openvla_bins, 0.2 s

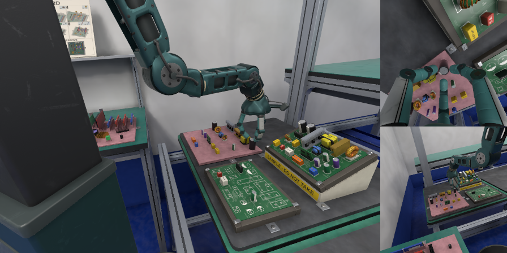R 240 34 679, 6 91 40, -80 28 -53, 29, tips 0 -23 152, 20 12 152, -20 11 153. Base. Camera 334, -6 -91 -40

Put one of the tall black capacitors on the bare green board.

128 132 130 128 128 128 50 128 128 128 128 128 128 128 128 128 128 128 128
